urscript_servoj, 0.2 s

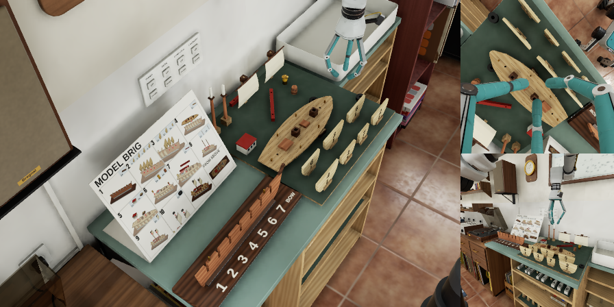R joints -7 111 -3 96 -70 78 94, 418 -507 1100, 0 0 -100, 0 100 0, 29, tips 0 -21 199, 18 10 199, -18 10 199. Torso joints 439. Base. Camera 291 668 2112, 26 -59 -76, -94 -34 -6
servoj([-0.1183, 1.9369, -0.0567, 1.6699, -1.2245, 1.3583, 1.6457])
rq_move(213)
set_thumb([0.000, -0.021, 0.199])
set_index([0.018, 0.010, 0.199])
set_middle([-0.018, 0.010, 0.199])
set_torso([0.439])
set_base([0.000, 0.000, 0.0000])

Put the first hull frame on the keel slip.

servoj([-0.0908, 1.9274, -0.0802, 1.6790, -1.2337, 1.3616, 1.6509])
set_thumb([0.000, -0.021, 0.200])
set_index([0.018, 0.010, 0.200])
set_middle([-0.018, 0.010, 0.200])
